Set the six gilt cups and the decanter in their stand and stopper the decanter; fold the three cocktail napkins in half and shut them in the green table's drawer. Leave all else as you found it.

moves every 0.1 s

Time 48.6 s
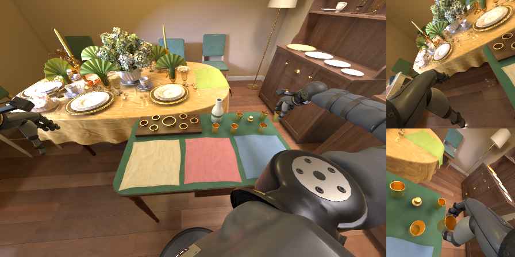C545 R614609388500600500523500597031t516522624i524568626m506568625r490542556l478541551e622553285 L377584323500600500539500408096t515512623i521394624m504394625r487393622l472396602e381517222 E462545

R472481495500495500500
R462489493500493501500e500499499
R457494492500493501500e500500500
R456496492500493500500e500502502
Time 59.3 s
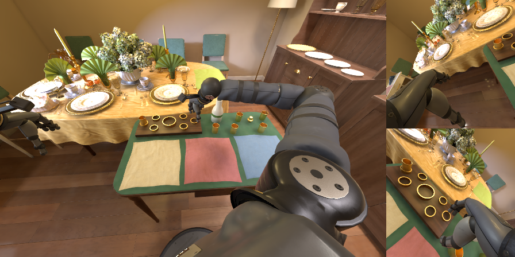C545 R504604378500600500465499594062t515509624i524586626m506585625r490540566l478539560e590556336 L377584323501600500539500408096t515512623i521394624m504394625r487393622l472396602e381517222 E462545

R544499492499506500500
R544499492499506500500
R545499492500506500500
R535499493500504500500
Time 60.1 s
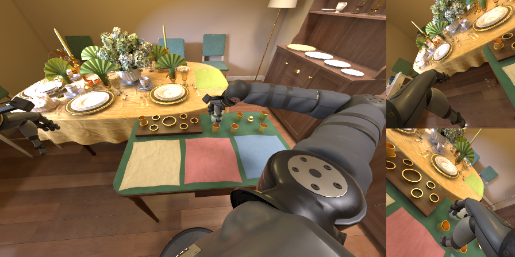C545 R526604374499600500474500596062t515509624i524586626m506585625r490540566l478539560e608553318 L377584323501600500539500408096t515512623i521394624m504394625r487393622l472396602e382517222 E462545

hold
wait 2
R500500500
hold
hold
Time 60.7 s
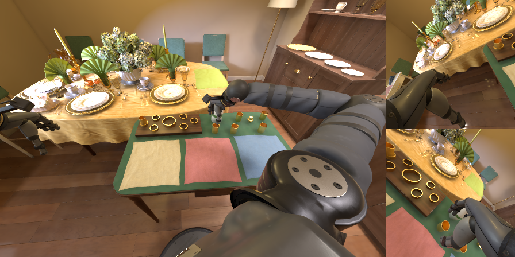C545 R526603374499600500474500596062t515509624i524586626m506585625r490540566l478539560e607553318 L377584323500600500539500408096t515512623i521394624m504394625r487393622l472396602e382517222 E462545

R520500502500503500500
R539500505500506500500e519499473
R545500510500507500500e517500472
R543501515500507500500e512500478
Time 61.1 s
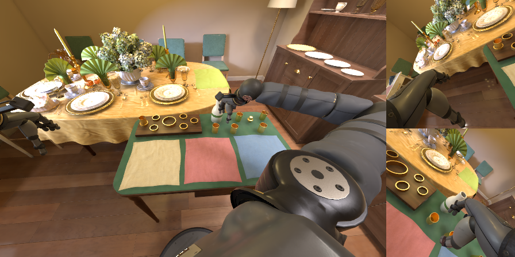C545 R541603377499600500482500598062t515508624i524586626m506585625r490540566l478539560e613553309 L377584323500600500539500408096t515512623i521394624m504394625r487393622l472396602e381517222 E462545

R541502519500507500500e509500483
R540503520500507500500
R541502521500507500500
R542502520500507499500
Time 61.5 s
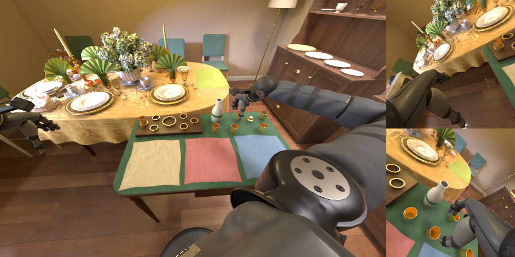C545 R560605386499600499493500600062t515509624i524586626m506585625r490540566l478539560e616553302 L377584323501600500539500408096t515512623i521394624m504394625r487393622l472396602e382517222 E462545

R541502520500507499500
R540502520500507500500
R540502520501507500500e502502496
R540502520501507500500e500503500
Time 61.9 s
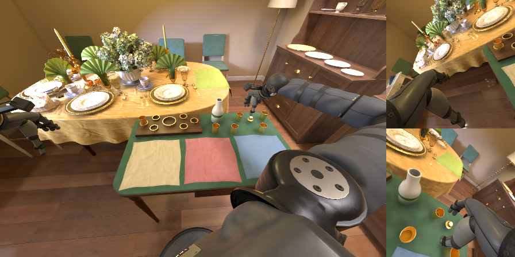C545 R578606395499600500503500600062t515508624i524586626m506585625r490540566l478539560e617552300 L377584323501600500539500408096t515512623i521394624m504394625r487393622l472396602e382517222 E462545

R541501520500507500500e499503503
R541502519500507500500
R540502520500507499500
R540502520500506499500
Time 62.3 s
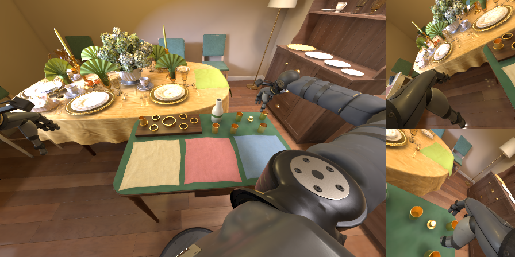C545 R596607404499600499514501599062t515509624i524586626m506585625r490540566l478539560e616553303 L377584323500600500539500408096t515512623i521394624m504394625r487393622l472396602e381517222 E462545

R538503519501506500500
R537505517501507500500
R529509514500506499500
R521514511500504499500
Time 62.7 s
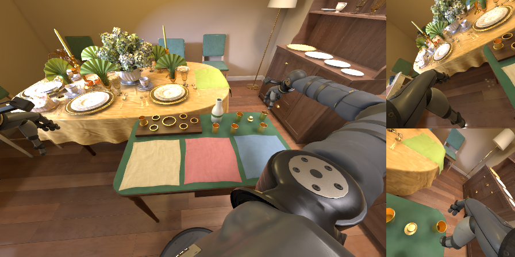C545 R610610411499600499522501597062t515509624i524586626m506585625r490540566l478539560e614553308 L377584323500600500539500408096t515512623i521394624m504394625r487393622l472396602e381517222 E462545

R511520506
R504523501
R500519500
R500513500
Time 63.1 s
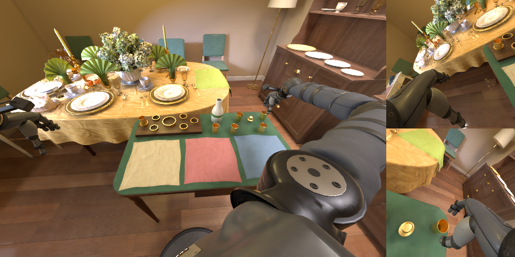C545 R612619412500600499523501597062t515508624i524586626m506585625r490540566l478539560e612553310 L377584323500600500539500408096t515512623i521394624m504394625r487393622l472396602e381517222 E462545

R500506500
R500502499
hold
hold
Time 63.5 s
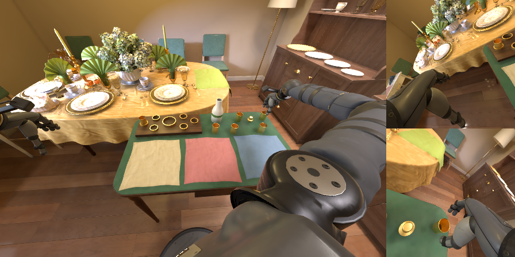C545 R612620412500600500523501597062t515508624i524586626m506585625r490540566l478539560e612553311 L377584323500600500539500408096t515512623i521394624m504394625r487393622l472396602e381517222 E462545

R500503500
R499508500e501504502
R499513500
R500516500501500500500
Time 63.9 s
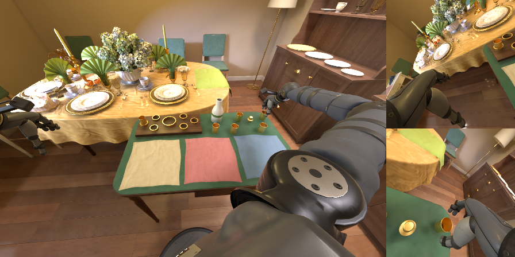C545 R612624412500600500523500597062t515509624i524586626m506585625r490540566l478539560e612554311 L377584323500600500539500408096t515512623i521394624m504394625r487393622l472396602e381517222 E462545

R500515499
R499511499
hold
hold
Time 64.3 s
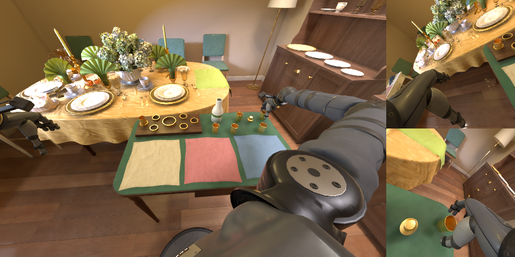C545 R612628412500600500523500597062t515508624i524586626m506585625r490540566l478539560e611554312 L377584323500600500539500408096t515512623i521394624m504394625r487393622l472396602e382517222 E462545

hold
Rt500505500i500496500m500495500
hold
Rt500505500i500496500m500495500
Rt500504500i500495500m500495500
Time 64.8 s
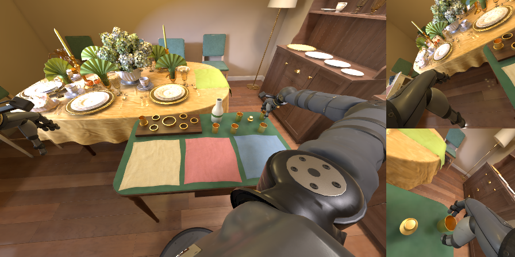C545 R612628412500600500523500597053t515513624i524581626m506580625r490540566l478539560e611554312 L377584323500600500539500408096t515512623i521394624m504394625r487393622l472396602e381517222 E462545

Rt500504500i500495500m500495500
Rt500504500i500495500m500495500
Rt500504500i500494500m500495500
Rt500504500i500494500m500495500
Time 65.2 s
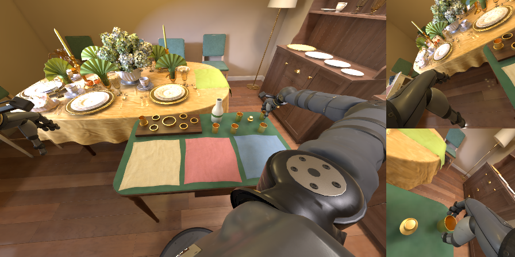C545 R612628412500600500523500597041t515518624i524574626m506574625r490540566l478539560e611554312 L377584323500600500539500408096t515512623i521394624m504394625r487393622l472396602e381517222 E462545

Rt500504500i500494500m500495500
Rt500504500i500494500m500495500
Rt500504500i500494500m500495500
Rt500499500i500498500m500495500
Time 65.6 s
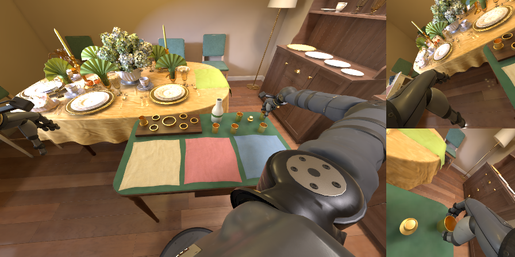C545 R612628412500600500523500597033t515520625i524568626m506568626r490540566l478539560e611554312 L377584323500600500539500408096t515512623i521394624m504394625r487393622l472396602e381517222 E462545

Rt500506499i499497499m500498499r500500499
Rt501514497i499494498m500496498r500500497l501501498
Rt502520495i499492497m500494497
R500500500r500500497l501501497
Ri499490498m500492497r500500497
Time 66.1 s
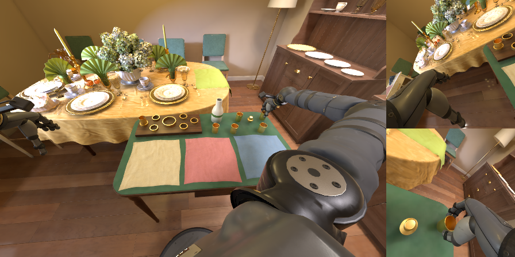C545 R612628412500600500523500597031t515523624i524568625m506568625r490540563l479540557e611554312 L377584323500600500539500408096t515512623i521394624m504394625r487393622l472396602e381517222 E462545

Rt501517496m500491497r500500497l500500498
Rr500500497l500500498
hold
Rr500501497l500501498
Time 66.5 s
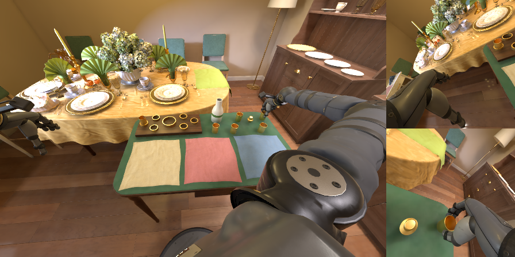C545 R612628412500600500523500597031t515523624i525568626m506568625r490540560l479540555e611554312 L377584323500600500539500408096t515512623i521394624m504394625r487393622l472396602e381517222 E462545

R500497500
R500492500r500501498l500501498
R500485500
R500477500r499501498l500501498
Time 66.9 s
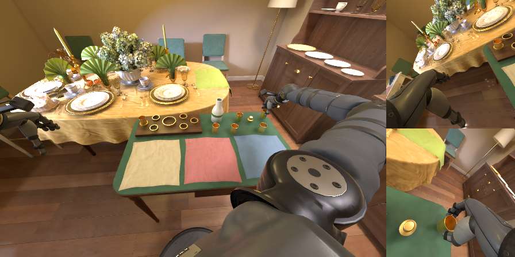C545 R612623412500600500523500597031t515523624i525568626m506568625r490541557l478541552e612554311 L377584323500600500539500408096t515512623i521394624m504394625r487393622l472396602e381517222 E462545

R499471499
R498468499
R494469497t502517496r500502499
R487472493500498500500e505500492
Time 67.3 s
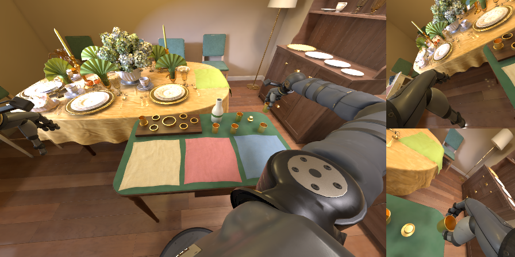C545 R610610411500600500523500597031t515523624i525568626m506568625r490543556l478542551e614553308 L377584323500600500539500408096t515512623i521394624m504394625r487393622l472396602e381517222 E462545

R478479489500496500500e506502488
R469487484500495500500
R462493481499494500500
R459496480499494500500
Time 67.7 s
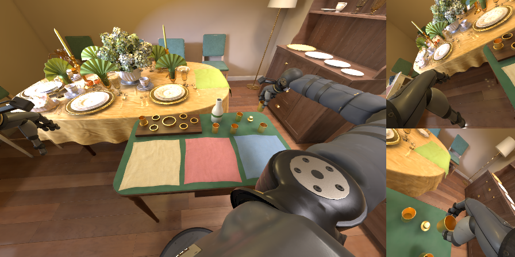C545 R596605404500600500515500599031t515523624i525568626m506568625r490543555l478542551e616552303 L377584323500600500539500408096t515512623i521394624m504394625r487393622l472396602e381517222 E462545

R459498479500494500500
R459498479500493500500e503502494
R460498479499493500500
R459498480499494501500
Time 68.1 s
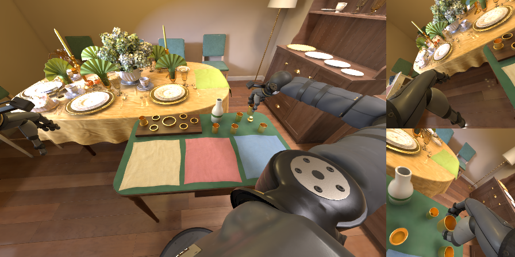C545 R578604395501600500505500600031t516523624i525568626m506568625r490543555l478542551e617552300 L377584323500600500539500408096t515512623i521394624m504394625r487393622l472396602e381517222 E462545

R459499480499494501500
R459498480500493500500
R459498479500493500500e499503504
R459498479500494500500
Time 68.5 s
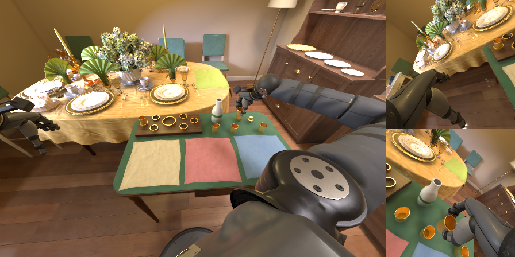C545 R559603386500600501495499600031t516523624i525568626m506568625r490543555l478542551e617552302 L377584323500600500539500408096t515512623i521394624m504394625r487393622l472396602e382517222 E462545

R459498480499494500500
R459498480499494500500
R459498481500494500500
R458498484500493501500
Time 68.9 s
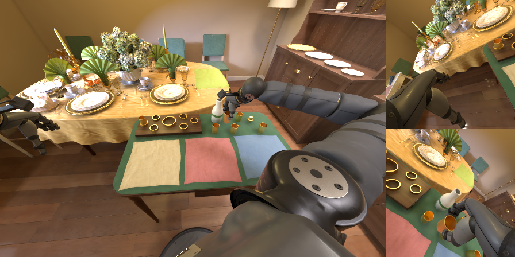C545 R541602377501600500486500599031t516523624i525568626m506568625r490543555l478542551e614552308 L377584323500600500539500408096t515512623i521394624m504394625r487393622l472396602e382517222 E462545

R456498490499493501500
R455499498499494500500
R465500503500495500500
R484500502
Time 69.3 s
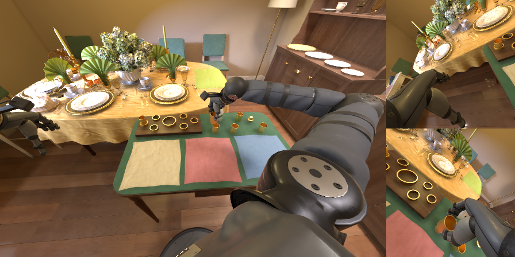C545 R525602376500600500477500597031t516523624i525568626m507568625r490543555l478542551e606554320 L377584323501600500539500408096t515512623i521394624m504394625r487393622l472396602e382517222 E462545

hold
hold
hold
R481500507500498500500
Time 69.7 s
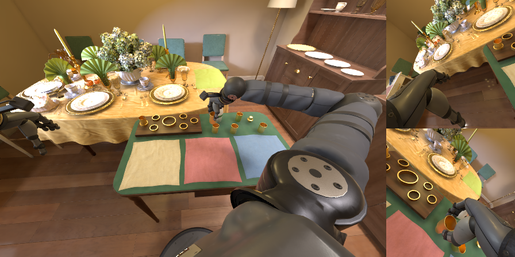C545 R524602376500600500477500597031t516522624i525568626m506568625r490543555l478542551e605554321 L377584323500600500539500408096t515512623i521394624m504394625r487393622l472396602e381517222 E462545

R462500514500495500500
R455501516500494500500
R456500515500494500500e466502531
R457499514500495500500e465500528
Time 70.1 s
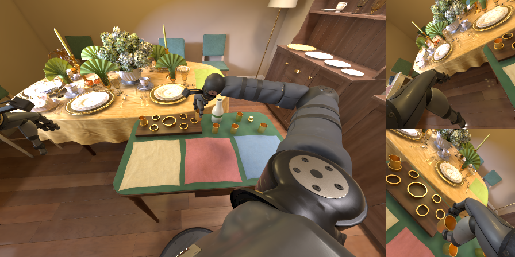C545 R504602383500600499469501595031t516523624i525568626m507568625r490543555l478542551e592556334 L377584323500600500539500408096t515512623i521394624m504394625r487393622l472396602e382517222 E462545

R458499514500495500500e464501525
R457500515501494500500e464501522
R456500516501494500500e464503519
R457500515500495500500e463503517
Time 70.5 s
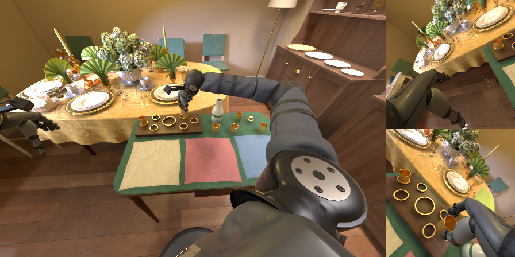C545 R485602390501600499461501592031t516523624i525568626m507568625r490543555l478542551e575556344 L377584323500600500539500408096t515512623i521394624m504394625r487393622l472396602e382517222 E462545

R458501514500495501500e461501515
R457500515501494501500
R457500515501494500500
R457500514500495500500
